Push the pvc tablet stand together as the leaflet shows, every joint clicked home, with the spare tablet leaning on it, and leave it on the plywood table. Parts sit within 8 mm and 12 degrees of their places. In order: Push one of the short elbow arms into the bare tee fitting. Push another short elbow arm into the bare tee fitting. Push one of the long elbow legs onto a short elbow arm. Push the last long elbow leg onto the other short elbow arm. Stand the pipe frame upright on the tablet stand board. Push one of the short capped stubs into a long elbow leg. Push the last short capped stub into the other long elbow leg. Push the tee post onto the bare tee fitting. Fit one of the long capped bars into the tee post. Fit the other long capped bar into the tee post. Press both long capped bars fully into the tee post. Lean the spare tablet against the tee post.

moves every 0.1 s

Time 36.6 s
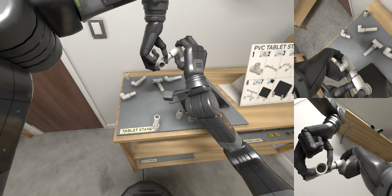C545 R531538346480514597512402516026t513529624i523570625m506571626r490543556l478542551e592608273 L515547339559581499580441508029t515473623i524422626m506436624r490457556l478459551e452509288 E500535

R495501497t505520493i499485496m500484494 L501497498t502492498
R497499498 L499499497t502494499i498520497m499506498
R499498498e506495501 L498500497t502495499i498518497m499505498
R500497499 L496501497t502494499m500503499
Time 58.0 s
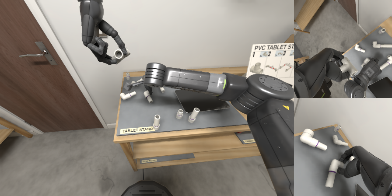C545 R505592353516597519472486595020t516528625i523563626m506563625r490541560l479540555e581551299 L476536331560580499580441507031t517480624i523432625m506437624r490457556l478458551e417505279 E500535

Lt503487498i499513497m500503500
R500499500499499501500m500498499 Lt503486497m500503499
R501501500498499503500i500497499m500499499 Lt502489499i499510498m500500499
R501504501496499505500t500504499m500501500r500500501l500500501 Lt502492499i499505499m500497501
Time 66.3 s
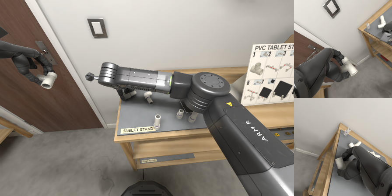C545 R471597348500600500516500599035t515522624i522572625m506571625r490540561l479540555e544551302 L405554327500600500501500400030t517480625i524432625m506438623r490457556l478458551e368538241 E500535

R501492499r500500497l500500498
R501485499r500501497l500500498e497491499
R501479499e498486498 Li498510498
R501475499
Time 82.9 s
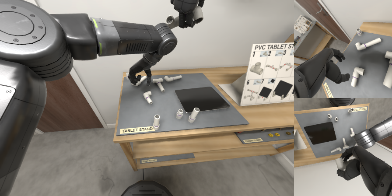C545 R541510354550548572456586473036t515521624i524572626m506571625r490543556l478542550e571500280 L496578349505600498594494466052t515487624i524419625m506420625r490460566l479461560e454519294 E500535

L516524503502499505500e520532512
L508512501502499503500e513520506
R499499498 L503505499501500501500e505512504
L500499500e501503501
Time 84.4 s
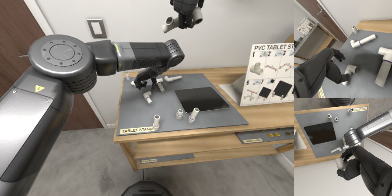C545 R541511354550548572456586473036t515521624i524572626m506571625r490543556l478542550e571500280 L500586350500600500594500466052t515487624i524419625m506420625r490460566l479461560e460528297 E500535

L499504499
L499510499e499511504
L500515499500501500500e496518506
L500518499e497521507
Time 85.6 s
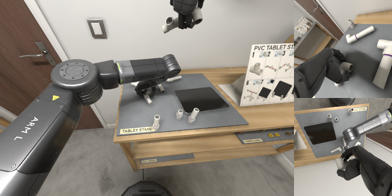C545 R541511354550548572456586473036t515521624i524572626m506571625r490543556l478542550e571500280 L500598351500600500594500466052t515486624i524419625m506420625r490460566l479461560e457542301 E500535

Lt500491500i500509500m500509500
Lt500488500i500512500m500512500
Lt500489500i500512500m500512500
Lt500498500i499501500m500502500
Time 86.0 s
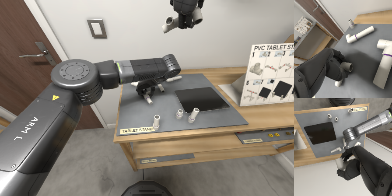C545 R541511354550548572456586473036t515521624i524572626m506571625r490543556l478542550e571500280 L500598351500600500594500465030t515477625i524431626m506431626r490460566l479461560e457541301 E500535

Lt501488497i499504498m500505497r500500498l500499498
Lt502475492i498510497m500511495r500500497l501500497
Lt503469489i498515496m499515494r500500497l501500497
Lr500500497l501499497
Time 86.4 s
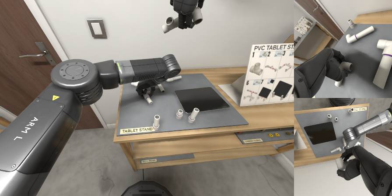C545 R541511354550548572456586473036t515521624i524572626m506571625r490543556l478542550e571500280 L500598351500600500594500465027t515473624i523432625m506432625r490460563l479461557e457541301 E500535

Lt503470489i498517495m500516494r500500497l501499497
Lm500516494r500500497
L499496499r500500497l500500498
L499492499t502471489i498515496m500514495l500500498
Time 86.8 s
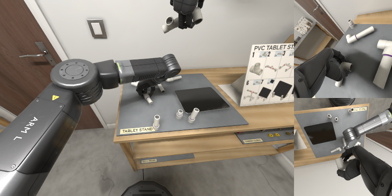C545 R541511354550548572456586473036t515521624i524572626m506571625r490543556l478542550e571500280 L500597351500600500594500465026t515474624i524433625m505433624r490460559l479460553e457541301 E500535

L499485499t502472490i498513496m500513495r500499497l500500498
L500479499t502474491i498512497m500512496l500499498
L500475499t502475492m500511496
L499476498t502477492i499511497m500510496r499499499
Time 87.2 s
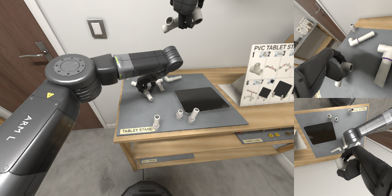C545 R541511354550548572456586473036t515521624i524572626m506571625r490543556l478542550e571500280 L500589351500600500594500465026t515474624i523433625m506433625r491459557l479459551e457538300 E500535

L499481499t502478493i499510497l500499499
L499488499t502479494m500509497r499499499
Lr500498499
L499497499
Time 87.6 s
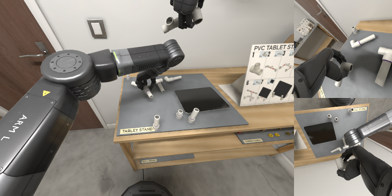C545 R541511354550548572456586473036t515521624i524572626m506571625r490543556l478542550e571500280 L500585351500600500594500465027t515474624i524433625m506432625r490457556l478458550e457536299 E500535

L499498499
Lt502478493m500510497
Lt502477493
R499499498500500502500 L498497499501500499500
R500500498499500504500 L497494500502502497500t502476492i498511497m500511496
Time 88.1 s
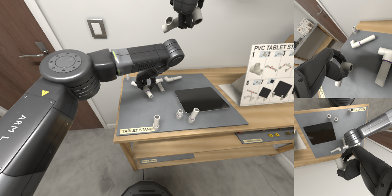C545 R540511354550549572455585473036t515521624i524572626m506571625r490543556l478542550e571501280 L500585351501600501594499465027t515474624i524433625m506432625r490457556l478458550e457535299 E500535

R501501497498501507500 L493487501504504494500e480488499
R502502495497501511500 L489480503506507490500e469479497
R502503494495502515500 L485474504507508487500e458476494
R503504493494502518500 L484471504508510485500
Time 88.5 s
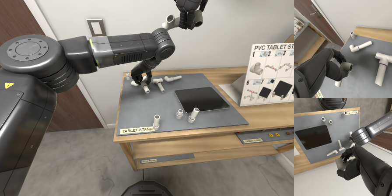C545 R541512352542560568441575470036t515521624i524572626m506571625r490543556l478542550e575502280 L496577352515598508589490456027t515474624i524433625m506432625r490457556l478458550e446528298 E500535

R503504494494502519500 L484471504508510484500
R504504494495502519500 L483470505509510484500
R504505494495502519500e522510500 L483470505509510484500
R505505494494502519500 L484471505509511484500
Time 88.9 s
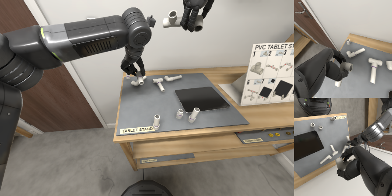C545 R542515350528573563425557467036t515521624i524572626m506571625r490543556l478542550e583506280 L492566355535592515580479444027t515474624i524433625m506432625r490457556l478458550e426525294 E500535

R505504493494502519500 L484471505509511484500
R505506494494501519500 L484472506509510484500
R505506494494502519500 L484472506509510484500
R505506494494502519500 L484472506509510484500
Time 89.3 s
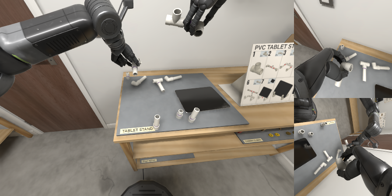C545 R544518348509583555412533466036t515521624i524572626m506571625r490543556l478542550e592512280 L487555358557580519565471430026t515474624i524433625m506432625r490457556l478458550e410528290 E500535

R505505494494502519500 L484471506509510484500
R505506494494502519500 L484472506508510484500
R504507494494502519500e523521496 L486472506509511484500
R503508494495502519500e524522494 L488474506509511484500
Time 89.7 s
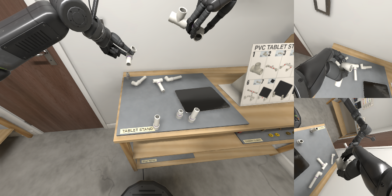C545 R545521346488587548406506467036t515521624i524572626m506571625r490543556l478542550e602521280 L481544360575563518547467418026t515474624i524433625m506432625r490457556l478458550e399534285 E500535

R498509494495502519500e522525495 L494476506509510484500
R492513493494501519500e519526497 L501480507509510484500
R486515493494501520500 L507482507509510484500
R482518494494502519500 L510484507509510484500
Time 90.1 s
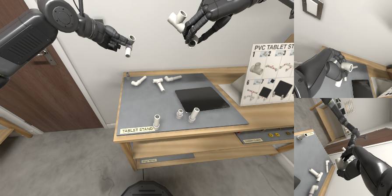C545 R540527343464584542408475470036t515520624i524572626m506571625r490543556l478542550e610531278 L482534364590541512525470408026t515474624i524433625m506432625r490457556l478458550e395541284 E500535

R479518494494502519500 L513484507509510484500
R477519493494502519500 L514485507509510484500
R478519493494502520500 L514485507509510484500
R478520493495502520500 L514485507509510484500
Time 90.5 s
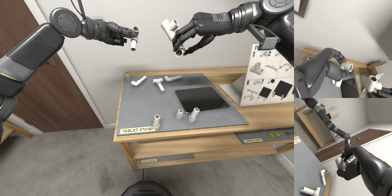C545 R532534341447576537415453475036t515520624i524572626m506571625r490543556l478542550e616543276 L487528366597522503509477403026t515474624i524433625m506432625r490457556l478458550e397549287 E500535

R478520493495502519500e505541500 L514485507509510484500
R477521493494502519500e500547503 L514484508509511484500
R477521494494501519500e496551503 L514484508509510484500
R477521494495501519500e493553502 L515485508509510483500
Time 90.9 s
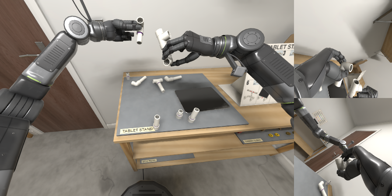C545 R521543339428561533432429483036t515520624i524572626m506570625r490543556l478542550e617560276 L494521370599499489489491401026t515474624i524433625m506432625r490457556l478458550e405558292 E500535

R477520493495502519500e489555500 L515484507509510483500
R477520493494502519500e485556498 L515485507509510484500
R476520493494502520500e481555497 L514485506509510485500
R476520493495502519500e477555496 L514489505508509485500
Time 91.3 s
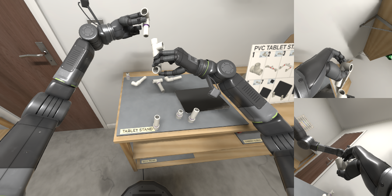C545 R511551336415542531453412491036t515520624i524572626m506570625r490543556l478542550e612582275 L500515372594480474474507404026t515474624i524433625m506432625r490457556l478458550e420566298 E500535

R479515496496501516500e475547497 L511495500506507488500
R484507500497501513500e477534499 L508503494504505492500
R489499503498501508500e483517502 L503506490503503496500
R494496504t502530491m500486495 L501508490
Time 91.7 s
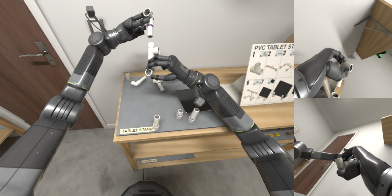C545 R506553337410530531467406495036t515520624i524572626m506570625r490543556l478542550e604596274 L502516370590472466469515406026t515474624i524433625m506432625r490457556l478458550e428572299 E500535

R497494503500500501500 L500505492501500499500
hold
hold
R500499499
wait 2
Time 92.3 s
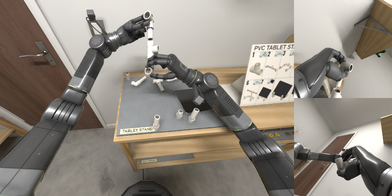C545 R505552338409530531468406495035t515520624i524571626m507570625r490543556l478542550e603596275 L503517369590472466470515406026t515474624i524433625m506432625r490457556l478458550e428574299 E500535

L500499497500501501500
L500499496
Rt502529492i499487497 L501500494501502502500t504476492
L501501493502502503500
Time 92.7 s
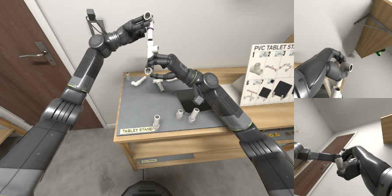C545 R505552338410530531468406495035t515520625i524571626m507570625r490543556l478542550e603596275 L503518368590474464467515407026t515474624i524433625m506432625r490457556l478458550e427574299 E500535

L501501493
L500501494
L500502495
Rt503531491 L499503495
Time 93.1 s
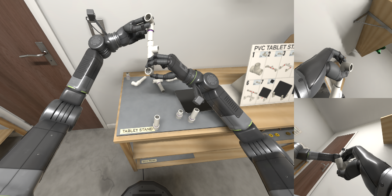C545 R505552338410530531468406495035t515520625i524571626m507570625r490543556l478542550e603596276 L503519366590476464467516407026t516474624i524432625m506432625r490457556l478458550e426575298 E500535

L499504495
L499504494
L500504495t501477492
L500503495i498513497
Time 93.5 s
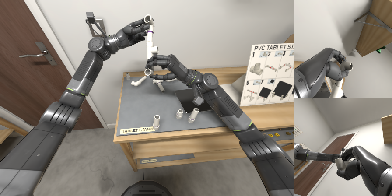C545 R505553337409530530467406495035t515520625i524570625m508570625r490543556l478542550e603596275 L503520365590475464467516407026t518473624i524431625m506432625r490457556l478458550e425577298 E500535

L501502496t499477492i498514496
Lm499513495
hold
hold
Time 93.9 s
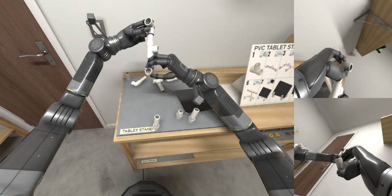C545 R506552338410530531467406495035t515520625i524570625m507570625r490543556l478542550e603596276 L503521365590476464467516407026t515473624i524432625m505432625r490457556l478458550e425578297 E500535

Le496495501
Le490489501
Le485485500
Le485483499
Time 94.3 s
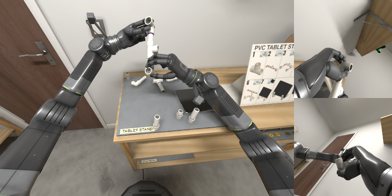C545 R505552338410530531468406495035t515520625i524570625m507570625r490543556l478542550e603596275 L503521364590476464467516407026t515473624i524432625m505432625r490457556l478458550e421574297 E500535

Le486483499
Le488482499
Le490483499
Le492484499
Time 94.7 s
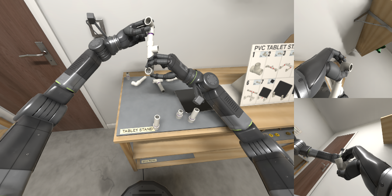C545 R506552338410530531468406495035t515520625i524570625m507570625r490543556l478542550e603596276 L503521365590476464467516407026t515473624i524432625m505432625r490457556l478458550e416567297 E500535

Rt504530491m498486495
L499499499
hold
hold
Rt504531491
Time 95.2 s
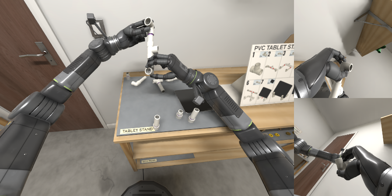C545 R505552338410530531467406495035t515520625i524570625m507570625r490543556l478542550e603596275 L503521365590476464467516407026t514473624i524432625m505432625r490457556l478458550e415565296 E500535

hold
L498499496502497499500
L496500494504494497500e497518496
L496500494504495497500e499520496
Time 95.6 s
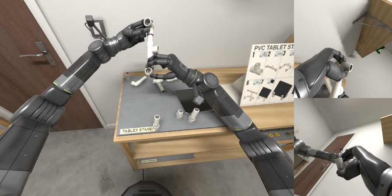C545 R505552338409530531467406495035t516520625i524570625m507570625r490543556l478542550e603596276 L502521364591475467472520406026t514473624i524432625m505432625r490457556l478458550e414568296 E500535

L498501496e502514498
R500498500 L500501496e503508499
R500497500 L500502496e502508499
R500496500 L500502496e502507499
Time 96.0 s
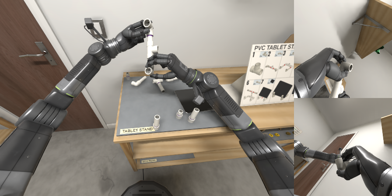C545 R505552338409530530467406495035t516520625i524570625m507570625r490543556l478542550e602595276 L502522363591474468473521406026t514473623i524432625m505432625r490457556l478458550e414572295 E500535

R500495501 L500503496500500500500e502507499
L501502496
hold
Rt501531491i500489497m498487495
